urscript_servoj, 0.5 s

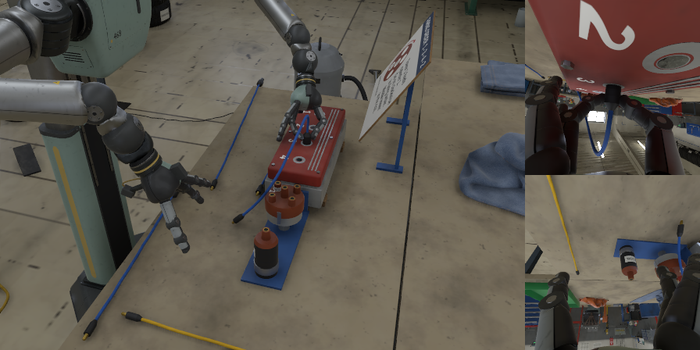R joints 66 92 -74 122 -56 -11 14, 485 -427 1003, 46 10 -88, -21 98 0, 126, tips 0 -76 145, 23 102 130, 0 74 147, -23 102 130. L joints 78 44 -103 90 -22 16 -20, 623 62 950, 23 -76 -61, 94 34 -6, 15, tips 0 17 143, 23 -78 145, 0 -16 146, -23 -77 145. Torso joints 799. Base. Camera 865 -1123 1682, -25 77 -59, 95 30 -1
servoj([1.1574, 1.6104, -1.2905, 2.1336, -0.9716, -0.1974, 0.2529]) # right
rq_move(0) # right
set_thumb([0.000, -0.076, 0.145]) # right
set_index([0.023, 0.102, 0.130]) # right
set_middle([0.000, 0.074, 0.147]) # right
set_ring([-0.023, 0.102, 0.130]) # right
servoj([1.3678, 0.7753, -1.7978, 1.5665, -0.3855, 0.2852, -0.3503]) # left
rq_move(225) # left
set_thumb([0.000, 0.017, 0.143]) # left
set_index([0.023, -0.078, 0.145]) # left
set_middle([0.000, -0.016, 0.146]) # left
set_ring([-0.023, -0.077, 0.145]) # left
set_torso([0.799])
set_base([0.000, 0.000, 0.0000])

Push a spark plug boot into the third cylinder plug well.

servoj([1.1499, 1.5231, -1.2800, 2.1623, -1.0531, -0.2485, 0.3704]) # right
rq_move(38) # right
set_thumb([0.000, -0.062, 0.145]) # right
set_middle([0.000, 0.060, 0.147]) # right
servoj([1.3730, 0.7966, -1.7956, 1.5806, -0.3892, 0.2907, -0.3529]) # left
rq_move(223) # left
set_thumb([0.000, 0.018, 0.143]) # left
set_index([0.023, -0.077, 0.145]) # left
set_ring([-0.023, -0.077, 0.146]) # left
set_base([0.000, 0.000, -0.0003])
